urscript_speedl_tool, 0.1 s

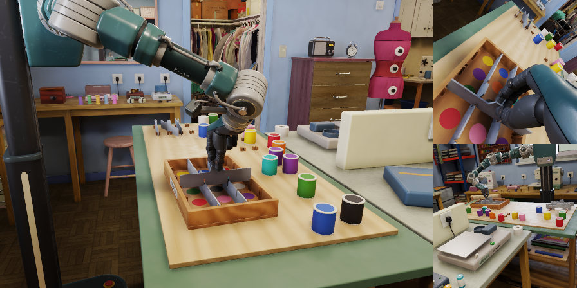R 7 271 735, -2 99 11, -33 -11 94, 0, tips 15 41 124, 24 55 125, 6 54 125, -10 43 56, -22 42 51. Base. Camera 369, 0 29 96, 100 -1 0

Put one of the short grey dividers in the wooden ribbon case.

speedl(in_tool([0.000, -0.006, 0.060, 0.00, 0.00, 0.00]), a=5)
rq_move(254)
set_thumb([0.010, 0.015, -0.010])
set_index([-0.004, -0.014, -0.006])
set_middle([-0.001, -0.010, -0.006])
set_ring([0.000, 0.000, 0.000])
set_little([0.000, 0.000, 0.000])
set_base([0.000, 0.000, 0.00])
